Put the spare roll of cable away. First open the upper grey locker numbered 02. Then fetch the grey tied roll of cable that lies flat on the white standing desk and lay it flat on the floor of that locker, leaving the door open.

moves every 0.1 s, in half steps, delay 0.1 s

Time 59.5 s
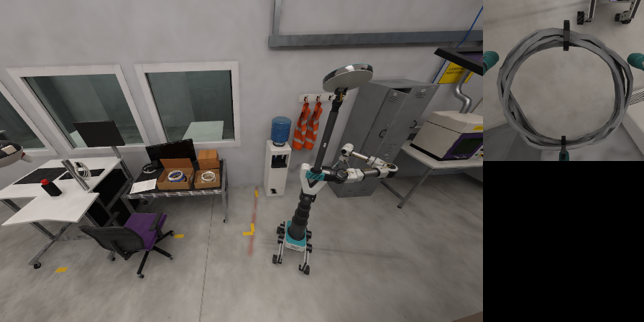C535 R758775594500600500433500574175t500404698i581549699m415550697e795708511

Rt497532507 B503496499
Rt497532507 B501498500
Rt497532507 B502496500
Rt497532507 B505491499
Rt497531507 B508484499
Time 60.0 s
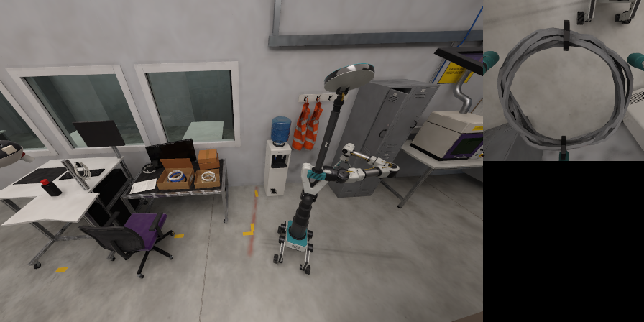C535 R760775595500600500433500574175t500404698i581549699m415550697e798708512

Rt497531507 B511476499
Rt497531507 B514469498
Rt497532507 B516464498
Rt497532507 B519459498
Rt497531507i433476505 B522455497
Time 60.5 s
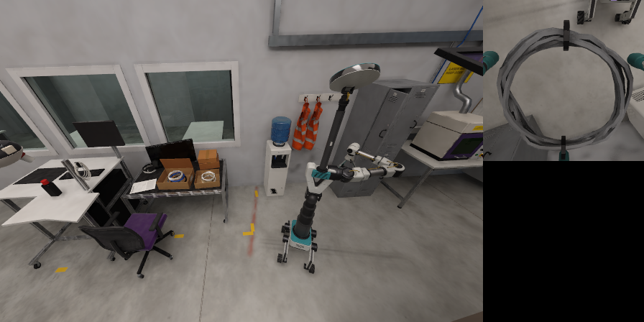C535 R776775596500600500434500575175t500404698i581549699m415550697e813709511

Rt497531507 B524451497
Rt497531507 B526446497
Rt497531507 B527442497
Rt497531507 B529439496
Rt497531507 B530437496
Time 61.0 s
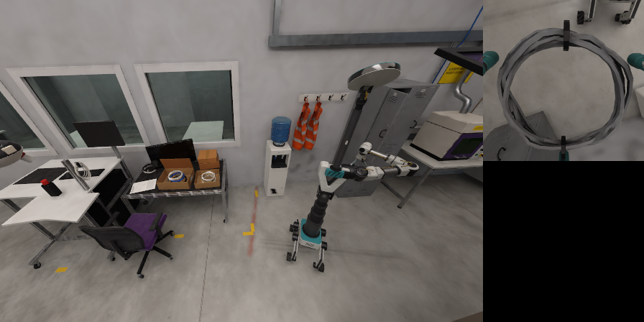C535 R807775598500600500435500576175t500404698i581549699m415550697e843709514

Rt497531507 B530436496
Rt497531507 B530436496
Rt497531507m576463505 B531435496
Rt497531507 B531436496
Rt497531507 B530437497
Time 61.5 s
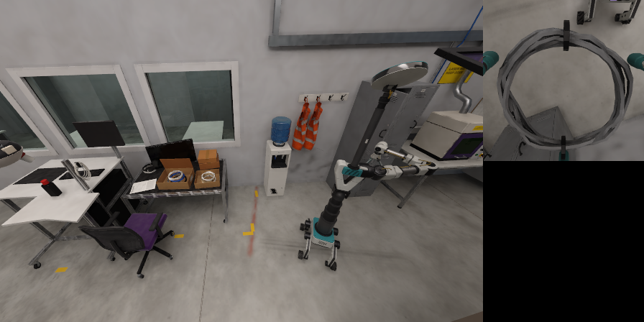C535 R847775600500600500436500577175t500404698i581549699m415550697e882708516

Rt497531507 B528440497
Rt497531507 B527442496
Rt497531507 B526446496
Rt497531507i433475505 B524450497
Rt497531507 B521454498
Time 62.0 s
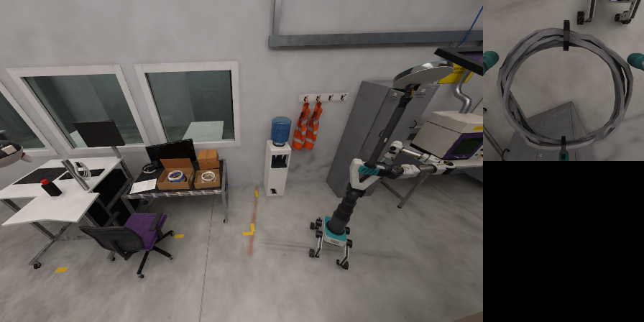C535 R884775602500600500437500577175t500404698i581549699m415550697e917708518

Rt497531507 B519459498
Rt497531507 B517465498
Rt497531507 B514471498
Rt497532507 B511478499
Rt497532507 B508484499
